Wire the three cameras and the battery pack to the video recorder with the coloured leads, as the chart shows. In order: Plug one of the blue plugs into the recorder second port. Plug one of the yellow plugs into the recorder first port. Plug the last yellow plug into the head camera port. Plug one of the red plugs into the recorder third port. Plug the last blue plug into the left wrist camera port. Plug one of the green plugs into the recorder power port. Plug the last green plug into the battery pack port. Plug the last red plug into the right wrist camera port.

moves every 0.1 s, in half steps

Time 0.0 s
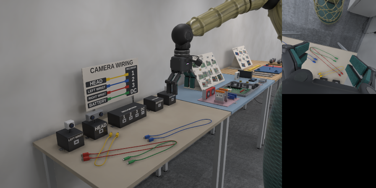C517 R541573499500600501429500430112e647478540

hold
B505500502
B517500507
B531500513
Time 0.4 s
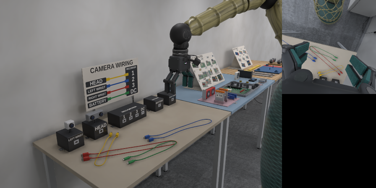C517 R537572500499600501429500429112e644478542

B544501518
B553501521
R496500499 B555501521
B553501520
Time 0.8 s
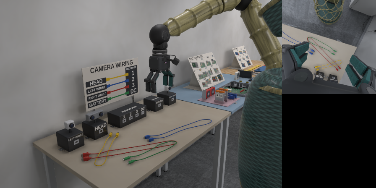C517 R516573508500600501434500425112e623478555

B545501518
R502500499 B532500512
B517500506
hold
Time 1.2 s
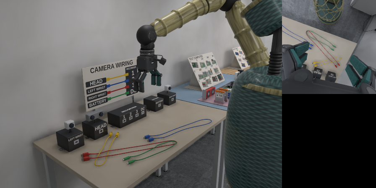C517 R506573512500600501436500423112e608478564

hold
hold
hold
hold
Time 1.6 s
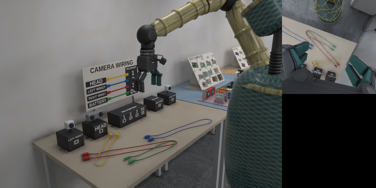C517 R506573512500600501436500423112e608478564

hold
hold
hold
R500526523500488500460
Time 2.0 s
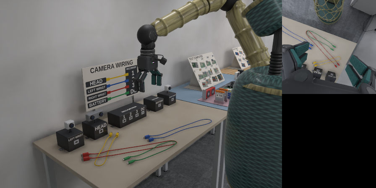C517 R506573512499600501437500422112e608478564

R501554546500472500460
R501578569500462500460e486546575
R501590582500456500460e485558587
R501596584500452500475e487564588
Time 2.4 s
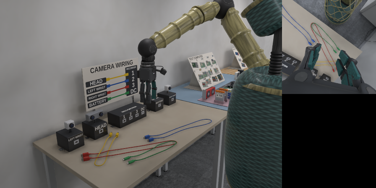C517 R507588525500600501458500409057e605488578

R501596584500452500500e490566583
R501596584500452500500e491568579
R502596584500450500500e495570576
R502596584499450502500e498572572
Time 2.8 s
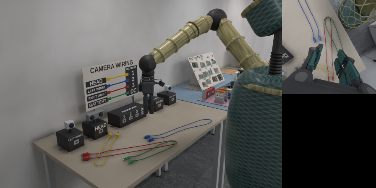C517 R507612545500600500499500400047e603503596

R501596584499452502500e499572568
R501596584502452501500e500574565
R501598584502454501500e502576559
R499598575502458501500e500572550
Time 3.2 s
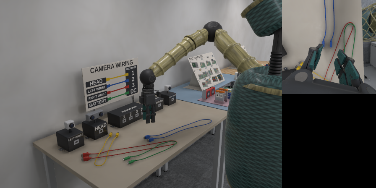C517 R508633563500600499534499406047e603519610

R500596563502464501500e495564540
R499576537501478502500
R500552515499490502500
R499526502
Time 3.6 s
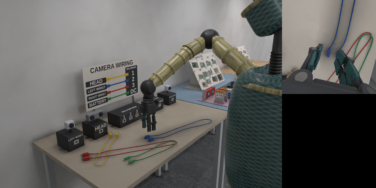C517 R508648570500600499547499412047e602530616

R500510500502500501500
hold
hold
hold
hold
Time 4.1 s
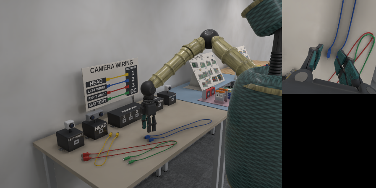C517 R508648570500600500547500412047e601530616

R497512503488498492474
R494522507475494486500
R492528512470494483500e498578537
R493524510472494483500e495576532
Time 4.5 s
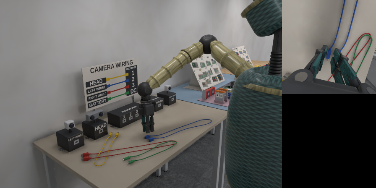C517 R507652572508599486549483414021e601540621

R494522507473494484500
R495522503477494487500
R498522501482498489500
R500520500490500493500
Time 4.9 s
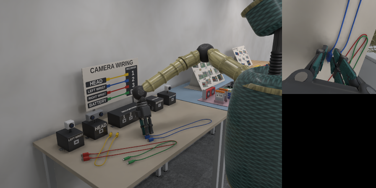C517 R506657573519593470549464421021e598553625

R504510493495500496500
R508504486500500500500
R511506482507500504500
R511508482514500508500
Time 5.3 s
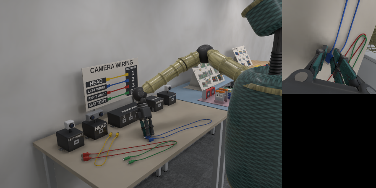C517 R508658571519593469549463421022e599553625

R509508484519500512500
R507508490521500513497e500462485
R507504492523500513500e497460482
R507502492525500516500e494452477
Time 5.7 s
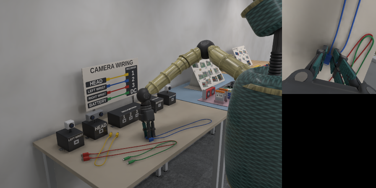C517 R509660569512597481551477417020e598545622

R502502492526500518500e488446469
R502502494525500516500e488450469
R503500497516500509500
hold
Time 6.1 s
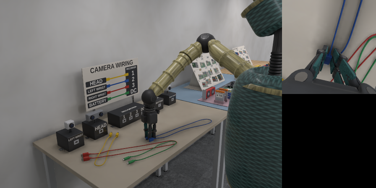C517 R510660567500600499553499415019e596535616

hold
R500502500500500500481
hold
hold
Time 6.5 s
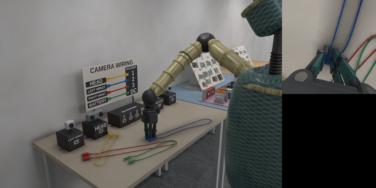C517 R510660567500600500553500415018e596535616

hold
hold
hold
R499472502500502500500
R498442508500508500500
